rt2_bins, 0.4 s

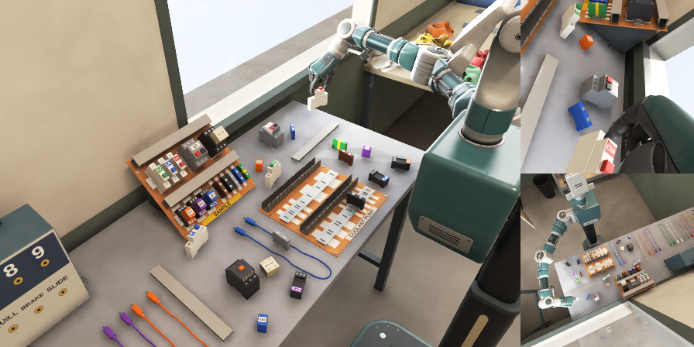R 659 -387 151, 17 -4 -99, 26 96 0, 24, tips 15 20 124, 15 75 125, 6 45 63, -10 43 56, -22 42 51. Base. Camera -50 722 883, 51 -56 -65, -75 -66 -3

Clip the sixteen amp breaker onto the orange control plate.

0 128 127 157 128 128 128 230 128 128 128 128 128 128 128 128 128 128 128 128 128 128 128 128 128 128
